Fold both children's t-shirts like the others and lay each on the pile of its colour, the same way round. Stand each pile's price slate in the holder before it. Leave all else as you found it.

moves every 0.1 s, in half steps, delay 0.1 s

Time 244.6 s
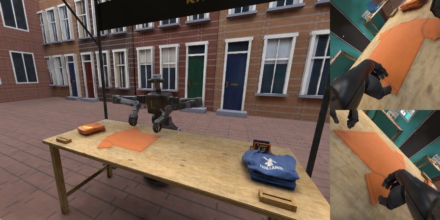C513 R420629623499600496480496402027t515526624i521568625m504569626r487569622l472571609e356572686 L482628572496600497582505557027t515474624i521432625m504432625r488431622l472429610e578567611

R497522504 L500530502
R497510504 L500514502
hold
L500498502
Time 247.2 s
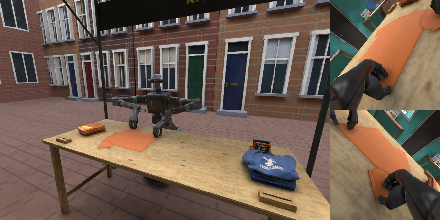C513 R420635623499600497480497402027t515526624i521568625m504569626r487569622l472571609e356575685 L482635572497600498582503558028t514475624i521432625m504432625r488431622l472429610e576569609

L500504502503500496500t503501501
Lm500499500
R499504504
Rt500501500r500496500l500496500 Lt501498499i500499500m499500500r500504500l500503500
Rt501510497i500496499m500497499r500495500l500494500 Lt501490498i500503500m500502500r500506500l500506500
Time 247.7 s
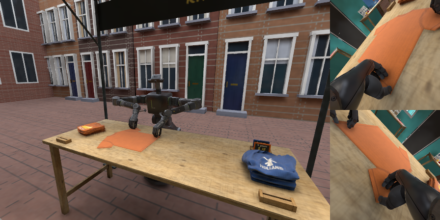C513 R420635623499600500480500402027t515525625i521568625m504568625r487569622l472571610e356575685 L482635571500600500582501557028t515475625i521432625m504432625r488431622l472429610e575568609

Rt502519494i500492498m500495498 Lt501481495i500508499m500505499
Rt502523492i500489497m500494498 Lt502474491i499512497m501507498
Rt503527488i499486495m500492497r500499500 L502504502t503470486i499517494m500510497r500502500l500502500
R501502504t503523489i499486495m500492498r500498500l501498500 L502504502t502481491r500503500l500503500
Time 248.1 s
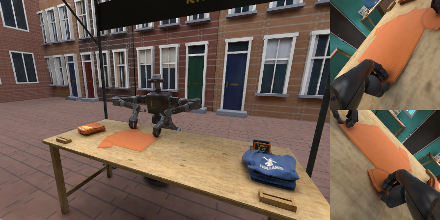C513 R420635623500600500480500402000t517548617i521559623m504562623r487564621l472565610e356575685 L482635571499600500582501557000t517450617i520441623m504439623r488437622l472435610e575568609

R499502504t502514494r500497500l501497500 Lt501493498i500508498
R500504502t501507498i500491498m500496500r500496500l500496500 L502504502t500499501i500505499m500501501r500503500l501503500
Rt500500501i500494499r500496500l500496500 Lt500504503i500503500m500499502r500503500l501503500
R500504502t500495504i500497500m500499501r500496500l500497500 Lt500507504i500502500r500504500l500503500
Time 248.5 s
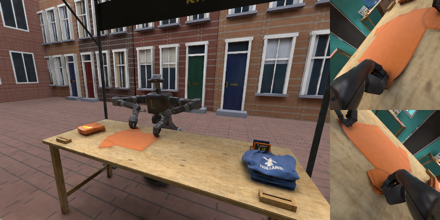C513 R420635623499600500480500402000t516553616i521557623m504558623r487560622l472562610e356575685 L482635571499600499582501557000t516449618i521441623m504443623r488440622l472438610e575568609

Rt500492504i500498500l500497500 Lt500508504i500501500l500503500
Rt500491505i500499501m500500501r500498500 L502508502t500508504i500500501m500499501
Rt500492504i500500501m500501501 Lt500506502m500498501
Rt500490504i500502501m500502501r500502500l500502500 L501506504t499507502i500498502m500497502r500498500l500498500
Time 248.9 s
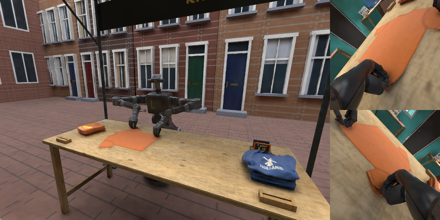C513 R420635623499600500480499402000t515545621i521556624m504558624r487557622l472559610e356575685 L482635571499600499582501557000t516457622i521442624m504443624r488444622l473442610e575569609

Ri500504501r500501500l500501500 Lt499506502i500496501
R499504504t500498501i500501501m500501501r500498500l500498500 Lt499508502i500498501r500497500l500497500
Rt501507498i500497499m500499500 Lt500504501i500499501m500499501r500501500l500501500
R500504502t502518493i500491497m500495499 L502506502t501493498i500503499m500501500r500504500l500504500
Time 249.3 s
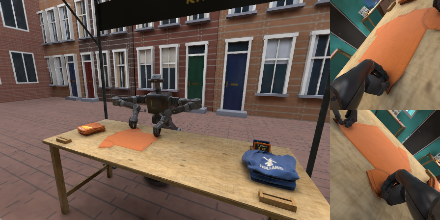C513 R420635623500600500480500402000t515543622i521556624m504558624r487556622l472558610e356575685 L482635571499600499582501558004t515461623i521442625m504442624r488441622l472439610e575568609

Rt503523489i499488495m501493498 Lt502481493i500509497m500504499
Rt503518491i499490496r500499500 Lt503474488i500513495m500506497
Rt506526484i499483493m501493497l500499500 Lt504470482i499517492m501508496
Rt507528481i499481491m500493496r500498500 Lt506471481i499519491m501508496r500501500l500501500
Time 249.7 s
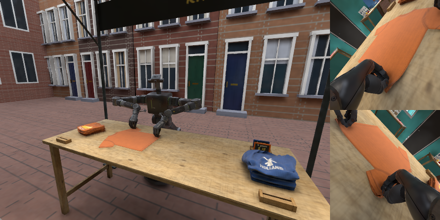C513 R420635623499600500480500402000t514550620i521555624m505553623r487554622l472557610e356575685 L482635571499600499582501558000t514450619i521444624m504446623r488445622l472443610e575569609

Rt506528482i498480491l500498500 L501504504t506473482i499520491
Rm500492496
R500498502500500500500t506525483m501492497r500499500 L500498500500500500500t501508505i503501501m499501502r500504500l500506500
R500498502t506525483m501492497l500499500 Li501502501r500505500
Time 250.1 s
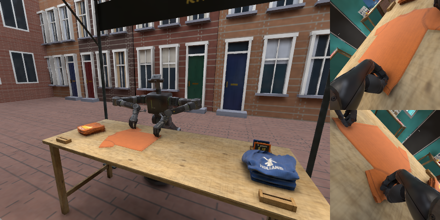C513 R420635623500600500480500402000t515554618i523553624m504553623r487553622l472555610e356575685 L482635571499600499582501557000t514449620i520444625m504446623r488447622l472445610e575568609

Rr500499500 Lt501506505i501503501m500501502r500505500l500506499
Ri496481491m500491496 Lt501502502i500504500m500504501r500504500
Lt501498501i500506500
R500496502t500481506i498506502m500505502r500507500l501506499 L499498504t501503501i500499500m500497500r500492500l500493500
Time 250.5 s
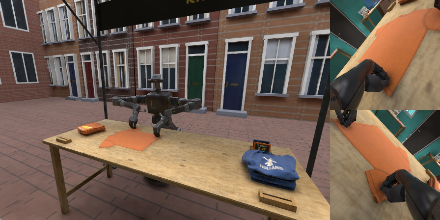C513 R420635623500600500480500402000t515554618i523553624m504553623r487552622l472554610e356575685 L482635571499600499582501557000t514456624i521446626m504448626r488452622l472451609e575568609

R500482502i497508502 L501480504t501509500i500493500m500490500r500489500l500489500
R500466502i497508502m500506502l500506500 L499462504500502500500t501503499i500499499m500496499r500495500l500494500
R500464502500496500500t501487503i499506500m500505501r500505500l500505500 L500462502500506500500t500507499i500495499m500495500r500494500l500493500
R500474502500492500500t500495501i500501500r500503500 L500478502500512500500t500502500i500500499m500501500r500498500l501497500
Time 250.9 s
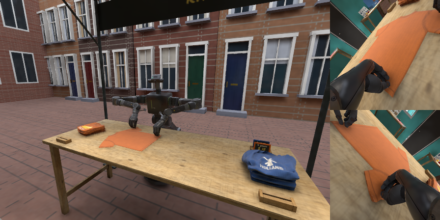C513 R420630623500600500481500402009t515536624i520561626m504559625r487559622l472561609e356572685 L482629572499600500583501556004t515462624i521443625m504442625r488444622l472442609e576567610

R500484500500488500500t500495500i501502499m500504500r500504500l500505500 L500488502500520500500t500508500i500493500m500494500r500492500l500492500
R500490500500484500500t500497500i501501500l500503500 L498490502500524500500t500504500i500497500m500498500r500497500l500497500
R500492502500480500500t500495500i500504500m500505500r500504500l500504500 L499492504500526500500t500507500i500493500m500493500r500493500l500493500
R502492502500478500500t500497500i500502500m500502500r500502500 L499494504500528500500t500502500i500498500m500498500r500498500l500498500
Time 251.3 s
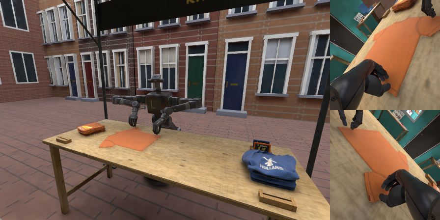C513 R420628623499600500490500401016t515531624i521563625m504563625r487563622l473565609e354571688 L482628571499600500590501545014t515468624i521438625m504439625r488438622l472436609e576567610

R502492500498478500500t500495500i500505500m500505500r500505500l500505500 L499494506500530500500t500506500i500494500m500494500r500494500l500494500
R504494501500476500500t500498500i500502500m500502500r500503500l500502500 L497494506500530500500t500503500i500498500m500498500r500498500l500498500
R504494501500476500500t500495500i500505500m500505500r500505500l500505500e494492513 L497494506500530498500t500507500i500494500m500494500r500494500l500494500
R504494501500476498500t500498500i500502500m500502500r500502500l500502500 L497494506500530500500t500503500i500498500m500498500r500498500l500498500
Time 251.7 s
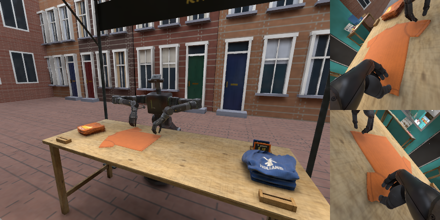C513 R421627622499600500506500400025t515527624i521567625m504567625r487568622l473569609e353570691 L481627572499600500597501525024t515473624i521433625m504434625r488433622l472431609e575568609

R504494501500476498500t500494500i500505500m500505500r500505500l500505500 L497496508500532500500t500506500i500494500m500494500r500494500l500494500
R506496501500476500500t500498500i500502500m500502500r500502500l500502500 L497496510500532500500t500502500i500498500m500498500r500498500l500498500e489502492
R508496499500476500500t500494500i500506500m500506500r500506500l500506500 L497496510500532498500t500506500i500494500m500494500r500494500l500494500e483498490
R508496499500476500500t500498500i500502500m500502500r500502500l500502500 L497496510500530500500t500502500i500498500m500498500r500498500l500498500
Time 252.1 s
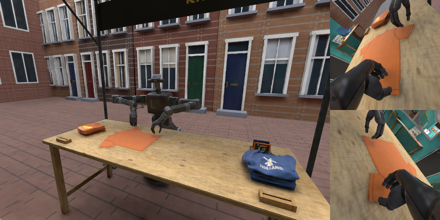C513 R422626622499600500523500403034t515522624i521571625m504571625r487572622l472574609e353570692 L481626573499600500600501503034t515478624i521428625m504429625r488428622l472426609e573569607

R506496499500478500500t500494500i500506500m500506500r500505500l500506500 L497496510500528500500t500506500i500495500m500494500r500495500l500494500
R508496499498478500500t500498500i500502500m500502500r500502500l500502500 L496498512500528500500t500502500i500498500m500498500r500498500l500498500
R508498499498480498500t501494500i500505500m500505500r500505500l500505500 L497498510500526498500t500505500i500495500m500495500r500495500l500495500
R508498499500480498500t501498500i500502500m500502500r500502500l500502500 L497498510500526498500t500502500i500498500m500498500r500498500l501498500
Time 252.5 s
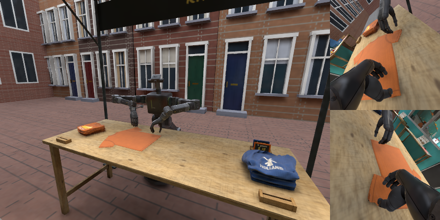C513 R424626621499600500539500408043t514518624i521576625m504576625r487577622l472579609e352570693 L480626575500600500598500482044t515482624i521424625m504424625r488423622l472421609e570570605

R508498499500482500500t500495500i500504500m500504500r500505500l500504500 L497496510500524500500t500505500i500496500m500496500r500495500l501495500
R508498499500484500500t500498500i500502500m500502500r500502500l500502500 L497498510500520500500t500503500i500498500m500498500r500498500l500498500
R506498501500486500500t500496500i500504500m500504500r500504500l500504500 L499498508500518500500t500504500i500496500m500497500r500496500l500497500
R506498501500488500500e503494494 L499498510500516500500
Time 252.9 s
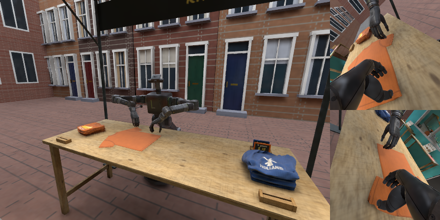C513 R425626621500600500550500413051t515514624i521580625m504580625r487581622l472583609e353570692 L480626577500600500594500467052t514487624i521420625m504420626r488419622l473417609e567571604

R504498501i500502500m500502500
hold
hold
hold
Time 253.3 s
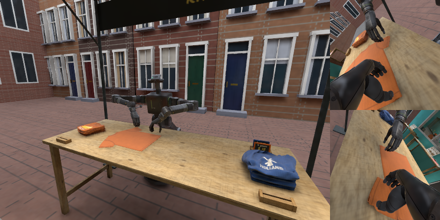C513 R426626621500600500553500415056t515512624i521582625m504582625r487583622l472585609e353569691 L479626577500600500592500462055t514488624i521418625m504418625r488417622l473415609e567571604

hold
hold
R500500502
L500500500
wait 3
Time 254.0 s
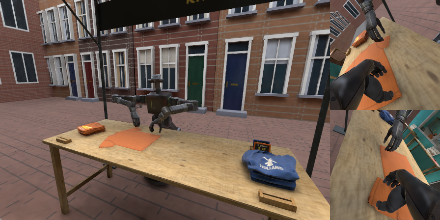C513 R426626621500600500553500415056t515512624i521582625m504582625r487583622l472585609e353569691 L479626577500600500592500462055t514488624i521418625m504418625r488417622l473415609e567572604

R502502502500498500500
R504510501 L501508504
R506520499500496500500 L501518504
R509528495500494500500 L501528504
R509532495500494500500 L501528504498500500500
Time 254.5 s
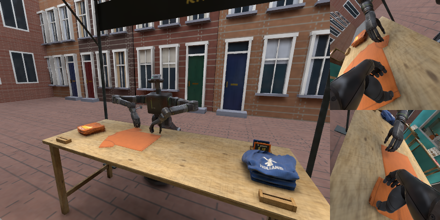C513 R428631620500600500556500417056t515511624i521582625m504582625r487583622l472585609e354571690 L480631578500600500592500462055t514488624i521418625m504418625r488417622l473415609e567573604

R509530495500494500500 L503528506
R508524497 L501522506
R504516501 L501516504
R500510502 L500510502
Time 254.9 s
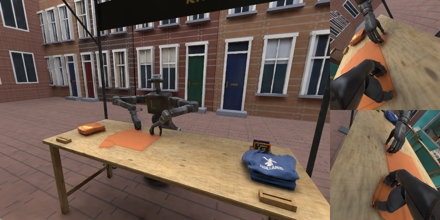C513 R429635619500600500558500419056t515511624i521582625m504582625r487583622l472585609e354574688 L480635578500600500592500462056t514489624i521418625m504418625r488417622l473415609e567575604

L500508502t501500500
Lm501499500
L502506502
R500506502
L502504502
Rt500501500 Lm500498500
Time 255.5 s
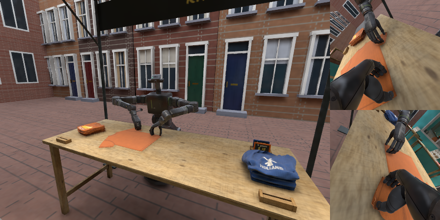C513 R429635619500600500558500419056t515511624i521582625m504582625r487583622l472585609e355574687 L480635578500600499592500462056t515489624i521418625m504418625r488417622l473415609e567575604

R497504504 Lm500498501
Rm501502501 Lt501499500
Li500500501
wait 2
Rt500504500i500497500m500498500r501497500l500496500 Lt501496500i500503500m500502500r500503500l500503500
Rt500507500m500499500r501494500l500493500 Lt501494500i500502499m500501500r500506500l500506500
Rt501516498i500492499m500496499 Lt501485499i500507499m500504500
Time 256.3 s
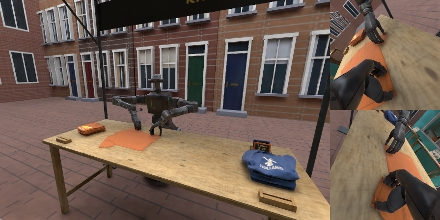C513 R429635619500600500558500418054t515512624i521580625m504581625r488580622l472581609e354574688 L480635578500600500592500462053t515487624i521419626m504419625r488420622l473418609e567575604

Rt501524496i500488499m500493499r500495500l500496500 Lt502477496i500512498m500507499r500504500l500504500
R500504502t502523495i500488498m500492499r500496500l500497500 Lt502477496i499512499m500508499r500504500l500503500
Rt501517496i500489498m500492499r500494500l500495500 L502502502t501482496i499511499m500509499r500506500l500506500
Rt500505499i500493499m500493500r500493500l500493500 L502502502t500494499m500507500r500507500l500507500
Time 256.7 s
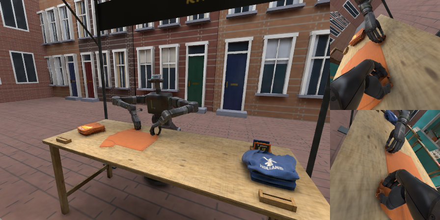C513 R429635619500600500558500419019t517537620i521568624m504574624r488574622l472576609e354574688 L480635578500600500592500462020t517463621i520430624m504426624r488426622l472424609e567575604

R499504504t499497502i500498500r500493500l500493500 Lt499502501i500504500r500507500l500507500
Rt499493503i500501501r500494500l500494500 L502504502t499506502m500504500r500507500l500506500
Rt499493503r500496500 Lt499507502i501501500l500505500
R497506506t499494502i500502501m500497501r500497500l501497500 Lt499506502i501500500
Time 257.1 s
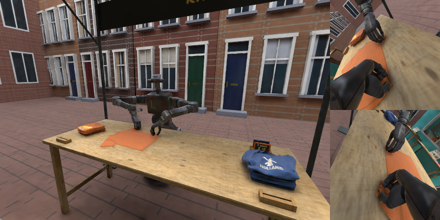C513 R429635619500600499558499419020t516533622i521566624m504571624r488566622l472568609e355574688 L480635578499600500592500462019t516466622i520433624m504431624r488434622l472432609e567575604

R497506506502500500500t500495502 Lt500505502i500499501m500501501
Rt500495501l500499500 L502506500t500504502
Rt500494501i500502501m500499500r500501500l500502500 Lt500505501i500498501m500500501r500498500l500498500
Rt500493501i500504501m499500500r500505500l500505500 Lt500507501i500496500m500498500r500495500l500494500
Rt500492501i500504501m500501500r500507500l500507500 Lt500508501i500495500m500497500r500493500l500492500
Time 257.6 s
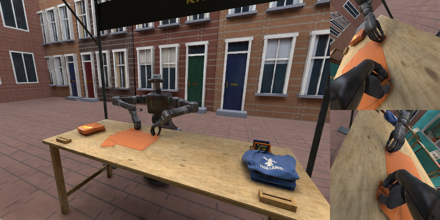C513 R429635619500600499558499419025t515529623i521568625m504571625r488565622l472568609e354574688 L480635578499600500592500462024t515470624i521433625m504431625r488434622l472433609e567576604

Rt500492501i500504500l500506500 L502506500t500508501
R497506504t500492501i500504500 Lt500508501i500497501m500498501
Rt500498501i500500501m500497500r500498500l500498500 L504504501t500502501i500501501m500502501r500502500l500503500
Rt500504500i500498500m500499500r500495500l500494500 Lt500495499i500501500m500501500r500505500l500505500
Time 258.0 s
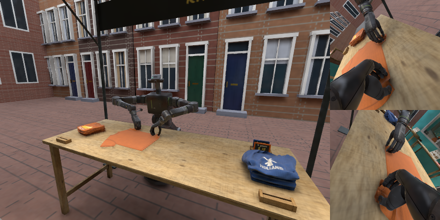C513 R429635619500600500558500419032t515524624i521571625m504572625r488572622l472574609e355574688 L480635578500600500592500462032t515476624i521429625m504429625r488428622l472426609e567575604

Rt501513498i500493499m500497500 Lt501485497i500506499m500503499
R497506504t502522494i500488497m500495499r500496500l500496500 Lt502477493i500511497m500506498r500503500l500503500
R497504504t502520493i500489497m500494498l500498500 Lt502481494
Rt501513495i500492498m500493498r500497500l500497500 Lt501488496i500509498m500505499r500502500l500503500
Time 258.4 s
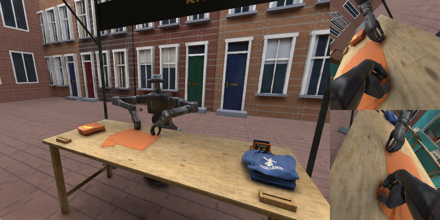C513 R429635619500600500558500419008t517542620i521561623m504569624r488566622l472568609e354574688 L480635578500600500592500462006t517456619i521437624m504432624r488433622l472431609e567576604

Rt500506498m500494499r500497500l500497500 Lm500504500r500503500
R499504506i499494499 L502504502t500496499i500505499m500505499l500503500
Rt500506498m500494499r500497500l500498500 Li500506499r500503500
R497506504t500507498i500493498l500498500 Lt500495498m500505499l500502500
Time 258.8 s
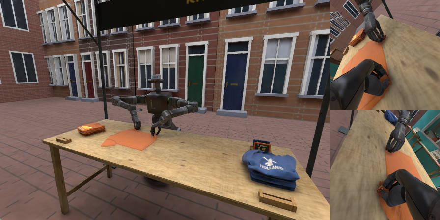C513 R429635619500600499558499419005t517543620i521561624m504567624r488563622l472565609e354574688 L480635578499600500592500462003t517454619i521438624m504434624r488436622l472434609e567576604

R497506504i500493498m500494499r500497500l500498500 Lt500494498i500507498m500504500r500502500l500502500
Rt501508497i500492498l500498500 L504506501r500502500l500502500
Rm500495499 Lt501493498m500503500l501502500
Rt501509497m500495499r500498500l500498500 Li499508498m500504499r500502500
Ri500492498 Ll500502500
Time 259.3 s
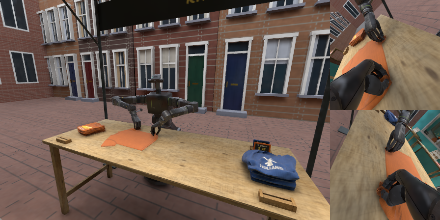C513 R429635619500600499558499419003t517544620i521560624m504564624r488560622l472561609e354574688 L480635578499600500592500462001t517454620i521438624m504437624r488439622l473437609e567576604

Rm500495499 Lt500492497r500502500
Rt501510496i500490497m500494499r500498499l500499500 Li500509498m500504499
Rl500499500 L502506500
Rt501511496r500498500
Rl501499500 Lt501491496i500510497m500505499r500501500l500501500
hold
Rm500494498r500498500l500499500
Ri499489496l500499500 Lr500501499
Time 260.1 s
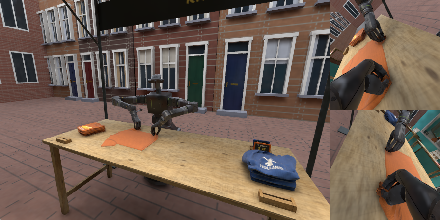C513 R429635619500600499558499419002t517544621i521560625m504562625r488557622l473559609e355574688 L479635578499600500592501462000t517454620i521439625m504438625r488442621l472440609e567576604

Ll500501500
hold
Rt501511495
R498498502 L502500502
R496486499 L500492502
R497474494 L496484499t501490496i499510497m500505498
R497466492 L494476499r500501500
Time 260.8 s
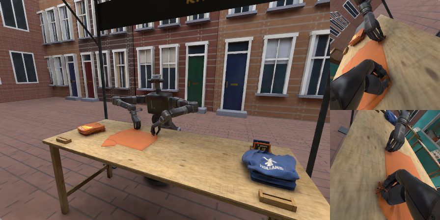C513 R429633618500600500558500419001t517544621i521560625m504561624r488557622l473559609e355573687 L479634578500600500592500461000t517454620i521439625m504439625r488442621l472440609e567575604

R498462488t501512495m500496499l500499500 L492472499500500498500i499511497
R498462486502500500500m500496499 L490474497l501501500
R495460479 L489476494t501489495m500505498
R493460475500498500500i499488496r500499499 L489478492r500501500
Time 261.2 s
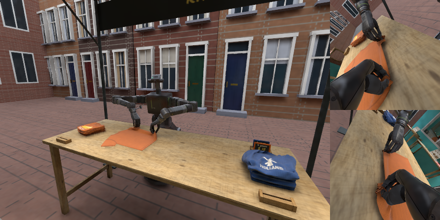C513 R428624613500600501558501419001t517544621i521560625m504560624r488556622l472558609e356570686 L477628577501600500592499461000t517454621i521439625m504439624r488443621l473441609e565574603

R488458468500498500500m500496499 L488478488500498500500
R485456462500496500500e510480485 L488478484
R480454453i500487496e513480482 L487478480500498500500
R477456448500496500500t501513495r500499500l500499500e515486478 L485478476498498500500
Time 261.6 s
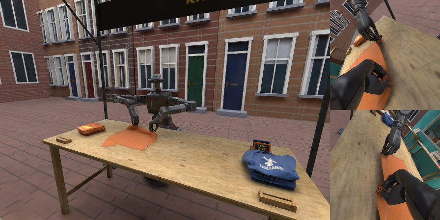C513 R425615605500600501560501420000t517544621i521560625m504559624r488555621l472558609e358566683 L474624573501600500593499463000t517454621i521439625m504440624r488443621l473441609e561572601

R474458444500496500500 L485482474
R472464444498496500500m501496498 L485482474500498500500
R472472444498496500500t501514494i499486495l500499500 L485488474500498500500i500512496
R471482445500496500500r500499500 L485490474500498500500
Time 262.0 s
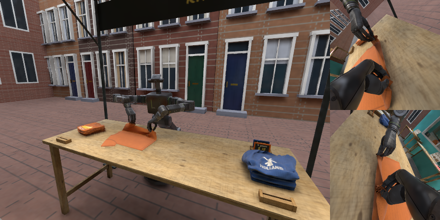C513 R420609594500600501562501422000t517544622i521560626m504559624r488555621l472557609e362565677 L472622567501600500593499464000t517454621i521439625m504440624r488443621l473441609e556571599

R475492448500496500500 L487496476498496500500
R477506450498496502500 L489500478e477494493
R476516452498494502500 L489504478
R474522452e527516465 L487506478500498500500
